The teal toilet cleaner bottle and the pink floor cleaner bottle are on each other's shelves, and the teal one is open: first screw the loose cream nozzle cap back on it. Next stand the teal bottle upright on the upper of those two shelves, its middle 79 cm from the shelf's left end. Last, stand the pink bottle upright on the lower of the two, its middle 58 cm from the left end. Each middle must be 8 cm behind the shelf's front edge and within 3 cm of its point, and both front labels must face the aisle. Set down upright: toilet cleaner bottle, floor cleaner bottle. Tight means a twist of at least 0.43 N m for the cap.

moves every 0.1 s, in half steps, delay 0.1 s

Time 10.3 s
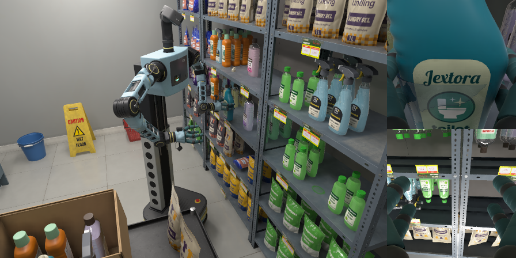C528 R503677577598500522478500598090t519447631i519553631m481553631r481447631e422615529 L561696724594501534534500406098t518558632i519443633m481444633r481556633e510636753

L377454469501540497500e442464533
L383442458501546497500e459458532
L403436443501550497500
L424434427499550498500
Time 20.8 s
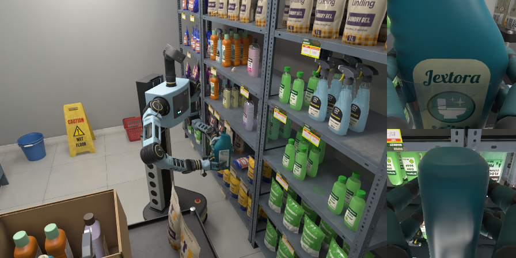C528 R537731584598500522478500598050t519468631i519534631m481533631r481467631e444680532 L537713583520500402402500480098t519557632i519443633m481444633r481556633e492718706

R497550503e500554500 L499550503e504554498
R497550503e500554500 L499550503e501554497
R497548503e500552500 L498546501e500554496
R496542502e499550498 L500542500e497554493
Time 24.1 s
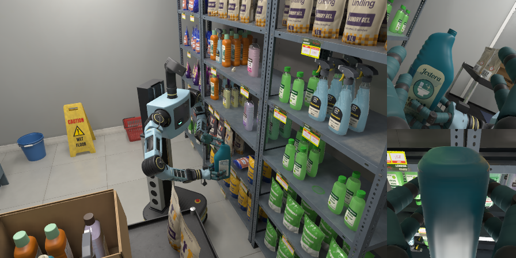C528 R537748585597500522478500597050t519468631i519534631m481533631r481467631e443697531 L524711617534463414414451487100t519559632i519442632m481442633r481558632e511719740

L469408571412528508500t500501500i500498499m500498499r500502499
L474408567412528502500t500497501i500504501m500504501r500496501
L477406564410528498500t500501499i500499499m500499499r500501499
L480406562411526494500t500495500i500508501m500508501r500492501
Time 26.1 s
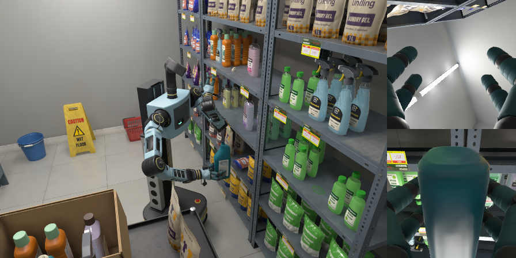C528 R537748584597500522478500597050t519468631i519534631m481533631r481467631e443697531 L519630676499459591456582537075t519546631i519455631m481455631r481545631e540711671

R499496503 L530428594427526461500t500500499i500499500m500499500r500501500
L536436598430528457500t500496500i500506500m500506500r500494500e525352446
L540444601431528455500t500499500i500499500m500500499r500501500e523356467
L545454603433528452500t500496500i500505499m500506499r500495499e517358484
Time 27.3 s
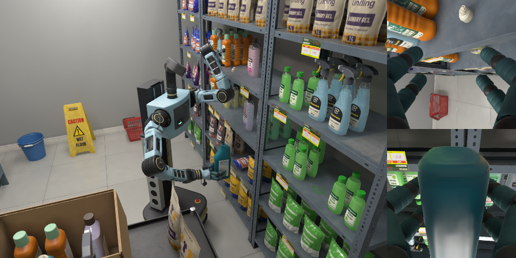C528 R537748584597500522478500597050t519468631i519534631m481533631r481467631e443697531 L545614722545554571525569432060t518538631i519462631m481462631r481538631e547650658

L566538576432490461500t500499500i500501500m500501500r500499500e488444518
L561538563436488466500m500499500e491452519
L553538556440488471500e489454520
L545534546449488476500i500498500r500502500e487458516
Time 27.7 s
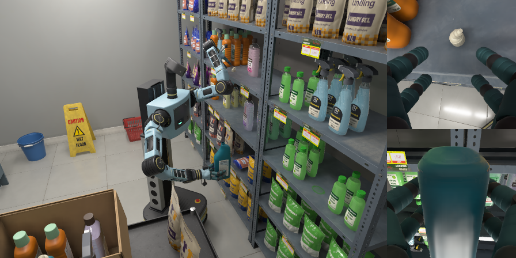C528 R537748585597500522478500597050t519468631i519534631m481533631r481467631e443697531 L557621734556567549540530413052t518535631i519466631m481467631r481534631e545640661

L535528537459490480500e489466515
L521518526473492487500
L511510515486496493500
hold
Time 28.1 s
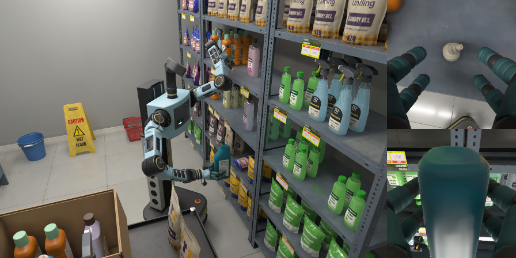C528 R537748585597500522478500597050t519468631i519534631m481533631r481467631e443697531 L564626740562571534546503411055t518536631i519465631m481465631r481535631e544634664

hold
hold
hold
hold
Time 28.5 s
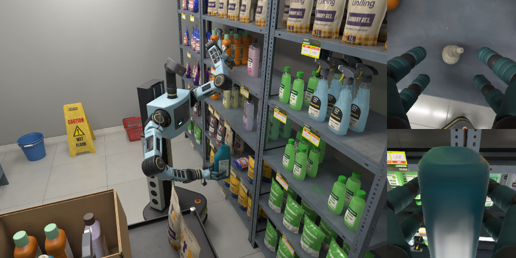C528 R537748585597500522478500597050t519468631i519534631m481533631r481467631e443697531 L564626741562571533547500412055t518536631i519465631m481465631r481535631e544634664

hold
L495500504
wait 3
L511506511i500501500m500501500r500499500
L525514518t500495499i500508499m500508499r500492499
L535522522t500496500i500503500m500503500r500497500
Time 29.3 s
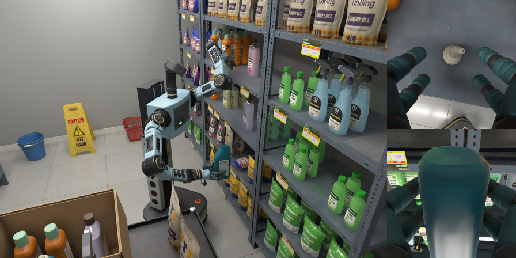C528 R536748584597500522478500597050t519468631i519534631m481533631r481467631e443697531 L565627741562571533547500412054t518536631i519465631m481465631r481535631e544634665

L538524523t500490499i500515498m500515498r500485498
L532522519t500500501i500499500m500499500r500501500
L524520516
L518518512i500494501r500506501
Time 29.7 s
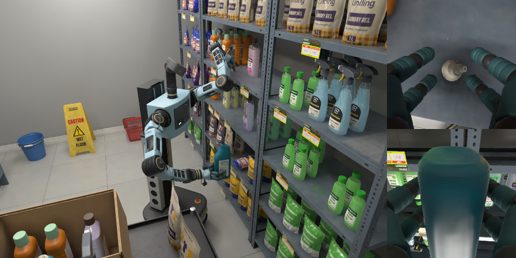C528 R537748585597500522478500597050t519468631i519534631m481533631r481467631e443697531 L571631745562571533547500412041t518530631i519473630m481473630r481527630e546636666

L514516512
L508510510
hold
L499502503
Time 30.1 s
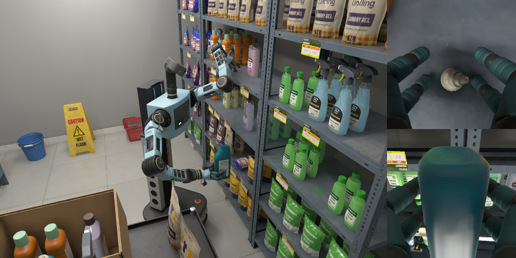C528 R537748585597500522478500597050t519468631i519534631m481533631r481467631e443697531 L574633746562571533547500412048t518532631i519468631m481469631r481532631e548638666

Lt500494500i500506500m500506500r500494500
Lt500488500i500512500m500512500r500488500
Lt500488500i500512500r500488500
Lt500493498i500510498m500510498r500490498
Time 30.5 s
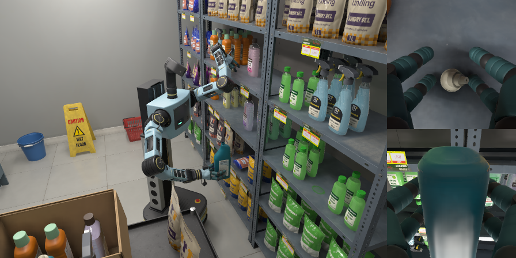C528 R537748584597500522478500597050t519468631i519534631m481533631r481467631e443697531 L574633746562571533547500412033t518524632i519475631m481475631r481525631e548638666

Lt500485494i500523491m500522492r500477491
Lt500478490i500532483m500533484r500466483
Lt500483493i500525487m500530486r500470485
Lt500510505i500485506m500500501r500500501
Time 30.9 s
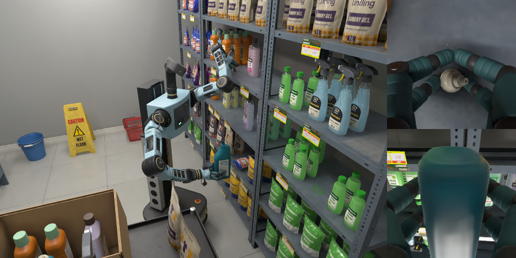C528 R537748585597500522478500597050t519468631i519534631m481533631r481467631e443697531 L574633746562571533547500412000t519508626i519497624m481481630r481519630e548638666

Lt500511505i500484507
Lm500500501r500500501
Lm500501501r500498501
hold
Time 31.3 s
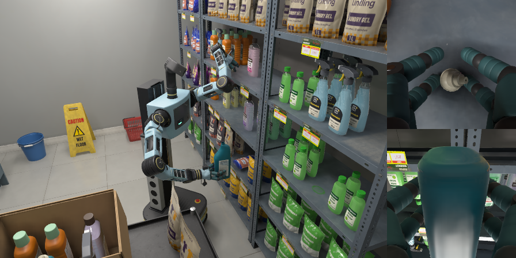C528 R537748585597500522478500597050t519468631i519534631m481533631r481467631e443697531 L574633746562571533547500412019t518518631i519483630m481480631r481521631e548638666

Lm500502500
Lr500497500
Ri501460484m501460484r501538485 Lr500497499
L500494504m500503499
L500482504
L490472502m500504499r500496499
L474468495
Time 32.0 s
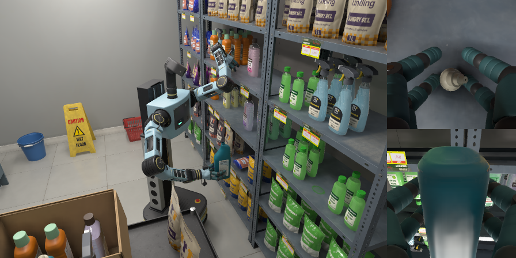C528 R537748585597500522478500597050t519468631i519534631m481533631r481467631e443697531 L574632746562571533547500412021t518519631i519482631m481479632r481520632e547637667

L452474488
Ri501460484m501460484r501538485 L428482478r500496498
Ri501460484m501460484r501538485 L411490472m500505498
Ri501460484m501460484r501538485 L401492470r500495498
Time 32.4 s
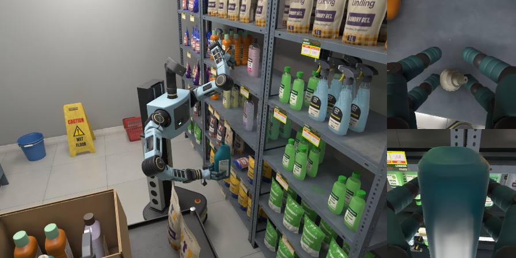C528 R537748585597500522478500597050t519468631i519534631m481533631r481467631e443697531 L568628744562571533547500412021t518519631i519482631m481479632r481520632e546634666

Ri501460484m501460484r501538485 L409494458508494492500
Ri501460484m501460484r501538485 L429494439519480479500m500505498
Ri501460484m501460484r501538485 L452496416531468465500e503624419
Ri501460484m501460484r501538485 L468498396538462456500e521674437
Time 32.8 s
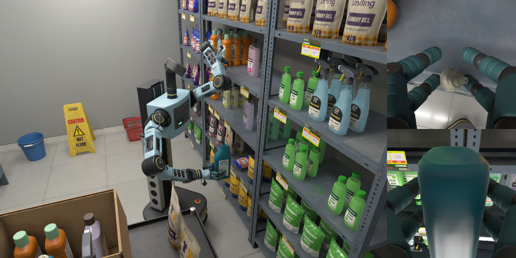C528 R536748585597500522478500597050t519468631i519534631m481533631r481467631e443697531 L554626738564566539550502414021t518519631i519481631m481480631r481520631e542635660

Ri501460484m501460484r501538485 L481500382541466453500e525702461
Ri501460484m501460484r501538485 L491504374542472450500m500506498r500494498e510714483
Rt499525493i501460484m501460484r501538485 L501510367538480452500m500506499
Ri501460484m501460484r501538485 L511516364534490456500e470692510
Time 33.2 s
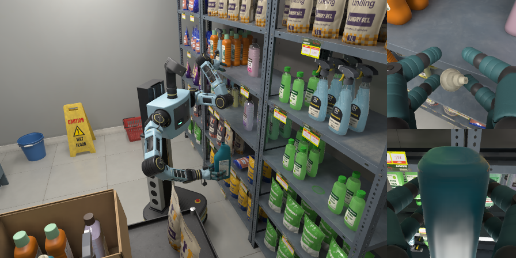C528 R537748584597500522478500597050t519468631i519534631m481533631r481467631e443697531 L550625720567536565568505427021t518519631i519481631m481480631r481520631e545665652

Ri501460484m501460484r501538485 L519522364528502463500
Rt500525493i501460484m501460484r501538485 L527526366522514469500
Ri501460484m501460484r501538485 L532530368518524475500m500507498r500494498
Ri501460484m501460484r501538485 L536534373514532481500r500493498
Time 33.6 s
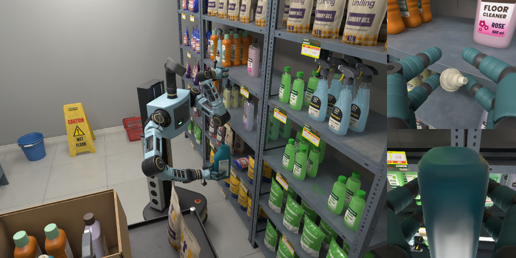C528 R536748584598500522478500598050t518468631i519534631m481533631r481468631e443697531 L552627697570508571571501430021t518519631i519481631m481480631r481520631e540694654

Ri501460484m501460484r501538485 L539536374512540488500r500493499
Ri501460484m501460484r501538485 L539538375512548493500
Ri501460484m501460484r501538485 L539540375510554498500m500508498
Ri501460484m501460484r501538485 L537542376510558502500
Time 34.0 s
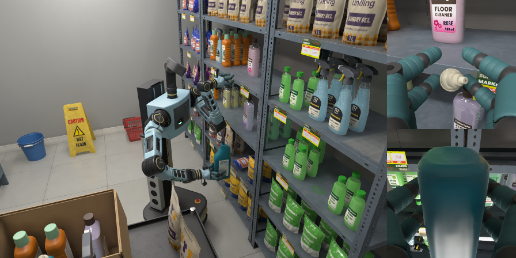C528 R537748584597500522478500597050t518468631i519534631m481533631r481467631e443697531 L558632676583495556556502417021t518519631i519481631m481480631r481520631e534706658

L534544378511562506500e462544512
L531546377512566508500e462540513
L527546376514570512500m500508498e462538512
L520548377512572514500r500492497e471530514
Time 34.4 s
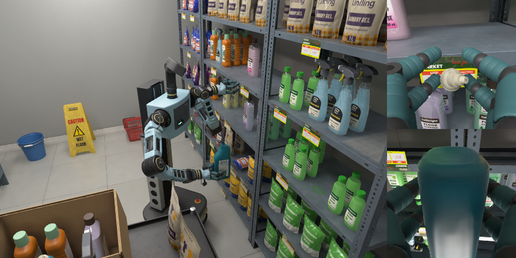C528 R536748584597500522478500597050t518468631i519534631m481533631r481467631e443697531 L565639654596494527527508404021t518519631i519481631m481480631r481520632e528714660

L514548377514574518500e472524511
L506550378517574519500e488518514
L499550377517574521500r500492497e496510510
L491552378518574523500e496506506
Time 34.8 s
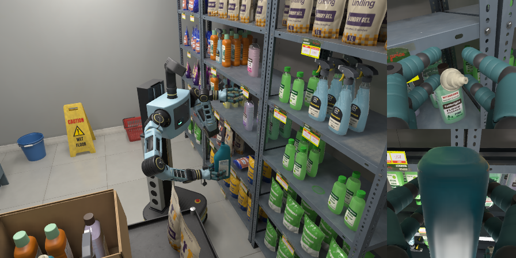C528 R537748584597500522478500597050t518468631i519534631m481533631r481467631e443697531 L568647633599503487487517402021t518519631i519481631m481480631r481520631e524718662

L482554380521574526500r500491497e505498502
L475556383523572529500e507492495
L467556384524570531500m500509497r500491498e517484493
L460556387525568533500e522478491
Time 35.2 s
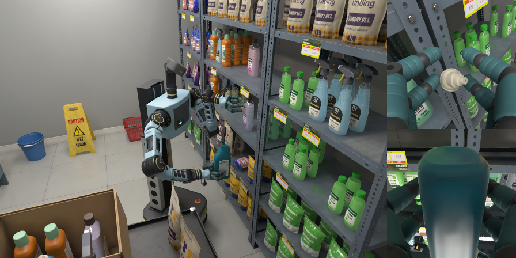C528 R537748584597500522478500597050t518468631i519534631m481533631r481467631e443697531 L566656612586519452448523418021t518519631i519481631m481480631r481520631e524718662

L448558391527566534500e537472495
L441562399528564536500e545466499
L436564408529560538500e548464502
L432566420529556538500m500509497e547462504
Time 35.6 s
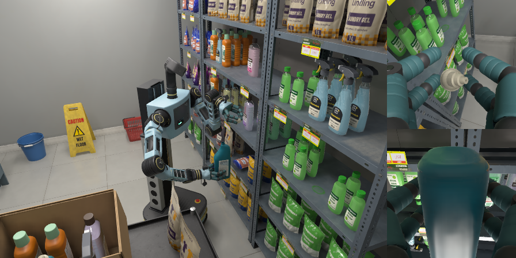C528 R536748584597500522478500597050t518468631i519534631m481533631r481467631e443697531 L558666592558541430419521445021t518519631i519481631m481481631r481520631e529714661

L431564433528548536500r500490497e545462505
L433562448525542535500e535468505
L438556461524536531500e522478500
L447548470520530526500e515482500
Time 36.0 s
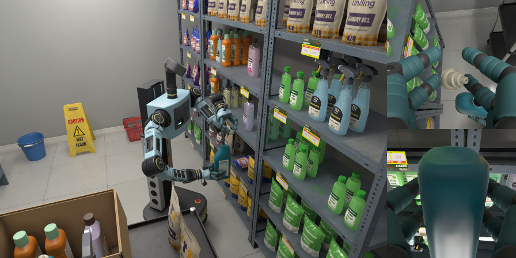C528 R537748584597500522478500597050t518468631i519534631m481533631r481467631e443697531 L547678580528561426405511472021t518519631i519481631m481481631r481520631e537708662

L459536480515520520500e513488501
L475520491507512512500
Lr500489496
hold
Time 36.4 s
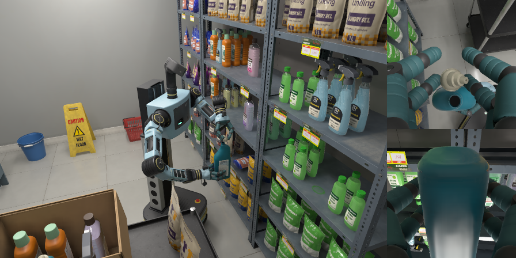C528 R536748584597500522478500597050t518468631i519534631m481533631r481467631e443697531 L539685575511571430401501485021t518519631i519481631m481481631r481520631e539705661

Lm500510497
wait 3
L499498503
L501498502
hold
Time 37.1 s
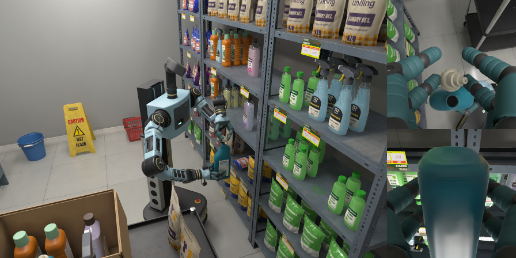C528 R537748584597500522478500597050t518468631i519534631m481533631r481467631e443697531 L539685575510571430401500486021t518519631i519481631m481480631r481519631e539705662

Lm500511496
hold
hold
L494506518
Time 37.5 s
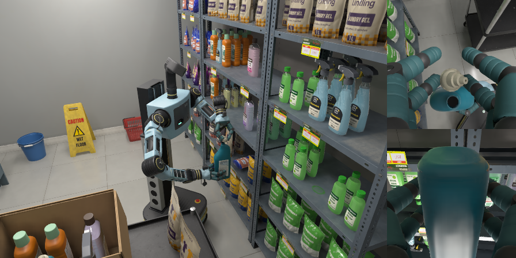C528 R537748584597500522478500597050t518468631i519534631m481533631r481467631e443697531 L539685575510571430401500486021t518519631i519481631m481480631r481519631e539705662

L491514530
L488520540m500511497r500489497
L489522541
L491524532
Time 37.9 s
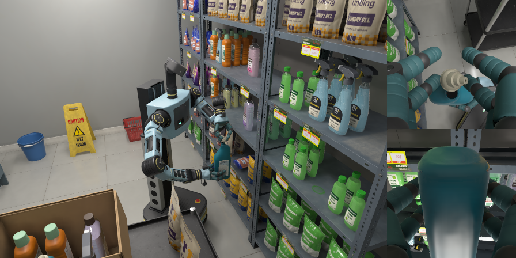C528 R537748584597500522478500597050t518468631i519534631m481533631r481467631e443697531 L538687579510571430401500486021t518519631i519481631m481480631r481520631e539708664

L494524522
L496522512m500512496
L497520508
L498518505
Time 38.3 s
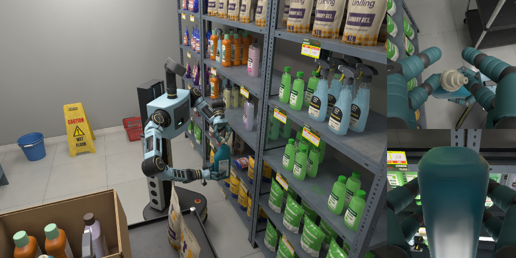C528 R537748584597500522478500597050t518468631i519534631m481533631r481467631e443697531 L537691582510571430401500486021t518519631i519481631m481480631r481520631e538711668

L500516504r500488496
L500510504
L499506503502502499500
R499494503500496500500 L498504501509514501500
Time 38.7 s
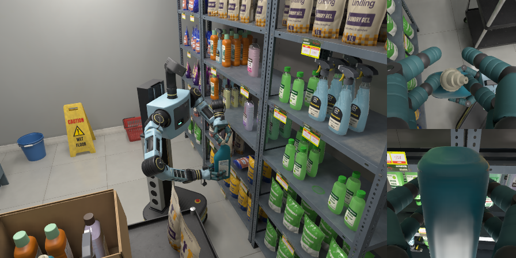C528 R536748584597500522478500597050t518468631i519534631m481533631r481468631e443697531 L537694582510571430401500486021t518519631i519481631m481481631r481519631e537713670

R499494503500494500500 L497504497522528502500e521466483
R500494500500492500500 L495504493543546499500e551420472
R500494500500490500500 L494506490561562496500e569372463
R500492500500490500500 L492508490573572489500e568336455
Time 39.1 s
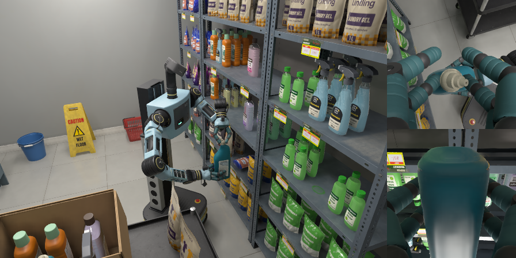C528 R536748584597500525475500597050t519468631i519534631m481533631r481467631e443697531 L537694582499581441400501504021t518519631i519481631m481481631r481519631e541708667

R500492500499490498500 L491508493578580480500m500512497r500488496e545318447
R499492503499490498500t500526492 L488508498577586470500e515316442
R499492503500488500500e499494498 L488508503568592465500e487324443
R499492503500488500500e502488495 L489506511545608468500m500513497e485350469
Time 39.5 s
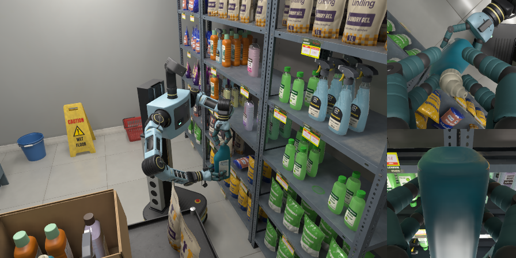C528 R536748584595499531469500595050t519468631i519534631m481533631r481468631e444695530 L534696580493598484413502549021t518519631i519481631m481480631r481519631e549680658

R500492500498490501500e504486494 L492504516522626480500r500488497e496382500
R501494502498490501500 L495502524508638492500e507428517
R501494502500490500500 L496502528502644499500e512466519
R499494503500490500500 L498502527501646502500m500513496e513492521
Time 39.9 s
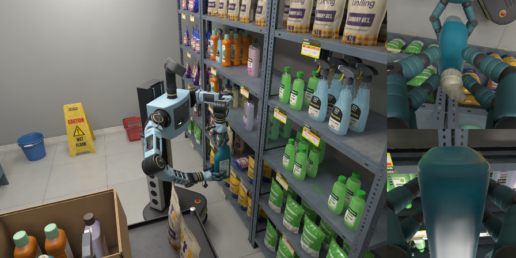C528 R537748584593500537463500593050t519468631i519534631m481533631r481467631e444694530 L533697583501600500465500594021t518519631i519481631m481481631r481520631e548659656

R498494501500490500500 L499502524501648502500
R498494501500488500500 L504502524500650500500
R498494501500488500500 L507502523500650500500
R499494503499488498500 L513502521502650499500
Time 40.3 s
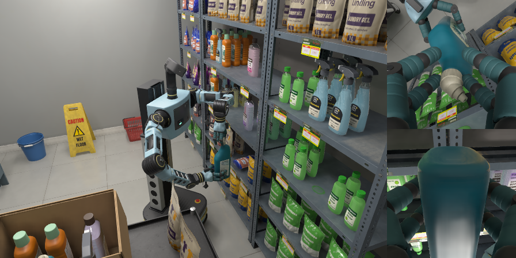C528 R536748584591500542458500591050t519468631i519534631m481533631r481467631e445693529 L533697586500600500545500589021t518519631i519481631m481481631r481520631e550658659

R501494502499490498500 L516504517502648499500m500513496e509506511
R501494502499490498500 L518504512502648499500e506500510
R499494503500490500500 L519504509502650499500r500487496
R499494503499490498500 L519504505502650499500
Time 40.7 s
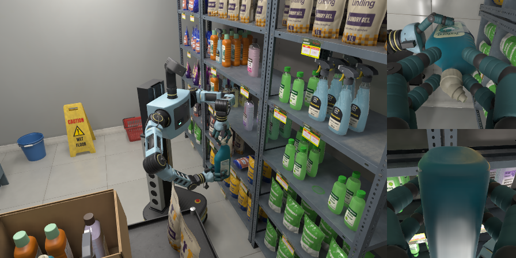C528 R537748584588500548452499588050t519468631i519534631m481533631r481467631e446691529 L536697589500600500597500526021t518519631i519481631m481481631r481520631e552659662

R499494503497490499500 L520502500502650499500
R501494502497490499500 L520502496500648500500
R501494502498488501500 L518502490500648500500
R500494500500488500500 L514502488500650500500e491498484
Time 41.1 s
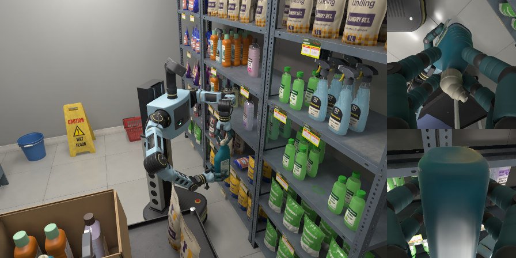C528 R537748584585500553447500585050t519468631i519534631m481533631r481467631e447691529 L540697588500600500584500445021t518519631i519481631m481481631r481520631e552660662

R498494501500490500500 L509502485500642500500e489496485
L504502490499604498500r500486495
hold
R501494502 L500502500499524498500m500513495
